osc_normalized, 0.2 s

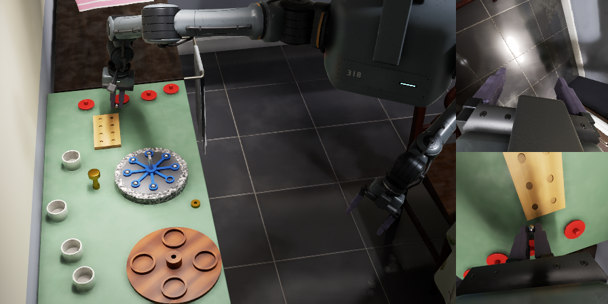R 53 -799 907, 1 -17 -98, 41 -90 16, 14. L 161 33 789, 26 -38 -89, -15 -92 35, 94. Base. Camera 1464 86 2193, -69 -25 -68, -34 94 0

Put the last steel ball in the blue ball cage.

[0.130, 0.184, 0.104, 0.027, 0.000, 0.000, 0.80, 0.000, 0.000, 0.000, 0.000, 0.000, 0.000, -1.00, 0.000, 0.000, 0.000]
